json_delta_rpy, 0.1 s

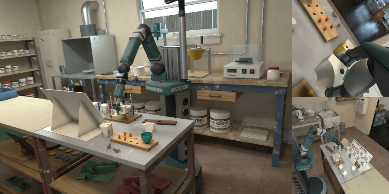R 550 228 944, -6 -15 -99, 84 53 -13, 52, tips 16 13 125, 24 80 126, 6 80 125. Base. Camera 1182 1421 1346, -55 -79 -26, -81 59 -8

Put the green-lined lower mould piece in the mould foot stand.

{"arm": {"position": {"x": -3.4, "y": -21.4, "z": 2.7}, "rotation": {"roll": -0.2, "pitch": -0.1, "yaw": -1.8}, "grip": 0.39}}
